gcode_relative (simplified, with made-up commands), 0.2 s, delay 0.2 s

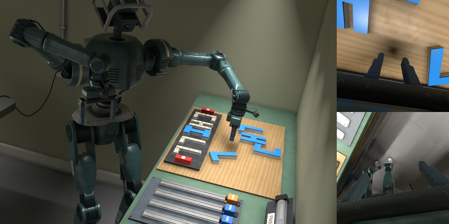R 406 -264 288, 0 0 -100, 0 -100 0, 110. L 400 457 65, -2 0 -100, 64 -77 -1, 39. Base. Camera 1643 -891 977, -72 55 -42, 56 82 12

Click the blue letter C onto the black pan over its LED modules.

T2 G91 G1 X40.8 Y30.7 Z-0.4
